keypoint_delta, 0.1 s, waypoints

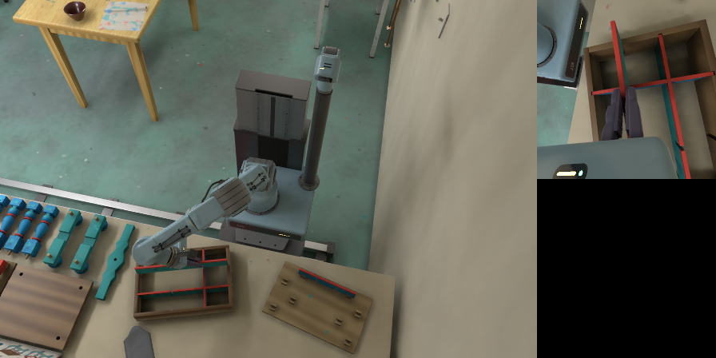R -220 1453 580, 71 70 7, 11 -1 -99, 5. Base. Camera 1554, 1 85 53, 100 -1 0

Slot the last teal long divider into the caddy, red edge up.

R500503501501500495500500505 B500499500
